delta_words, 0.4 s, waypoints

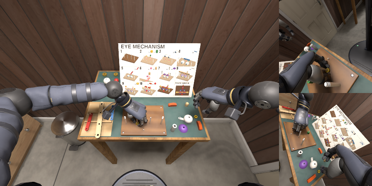R 262 457 274, 0 100 0, -57 0 82, 20, tips 15 31 124, 23 65 125, 6 66 125, -10 41 65, -21 39 59. L -11 583 268, 0 100 0, -94 0 35, 14, tips 15 -31 125, 24 -60 126, 7 -60 126, -10 -41 56, -22 -42 51. Base. Head 0 52. Camera 1472, 0 79 61, 100 0 0

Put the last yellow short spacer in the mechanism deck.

R right 15 down 40 away 15 cw 32 open 3t500497501i500501500m501499500r500500501l500500501 L left 1 up 13 open 12t500505500i499493499m500493500r500501507l501503506 B500500500 E500500
